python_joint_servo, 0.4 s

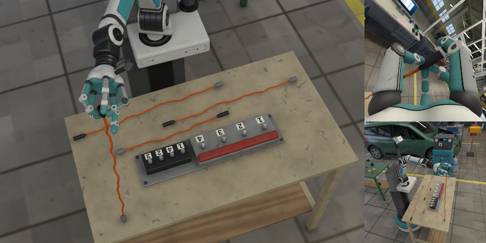R joints 25 12 71 32 16 61, 763 -282 1515, 95 -28 -12, -28 -96 -4, 13, tips 0 -16 133, 51 -17 152, 8 12 133, -8 11 132, -61 -20 154. Torso joints 654. Base. Camera 1540 -232 2618, -53 11 -84, 28 96 -4
arm.servo_j([0.432, 0.212, 1.234, 0.552, 0.286, 1.063])
arm.gripper.move(0.013)
arm.move_thumb(0.000, -0.016, 0.133)
arm.move_index(0.051, -0.017, 0.152)
arm.move_middle(0.008, 0.012, 0.133)
arm.move_ring(-0.008, 0.011, 0.132)
arm.move_little(-0.061, -0.020, 0.154)
torso.move(0.654)
base.move(0.000, 0.000, 0.000)

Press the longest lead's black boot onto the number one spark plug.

arm.servo_j([0.432, 0.212, 1.234, 0.550, 0.286, 1.064])
arm.gripper.move(0.000)
arm.move_thumb(0.000, -0.007, 0.125)
arm.move_middle(0.006, 0.005, 0.129)
arm.move_ring(-0.005, 0.004, 0.127)
arm.move_little(-0.061, -0.020, 0.155)
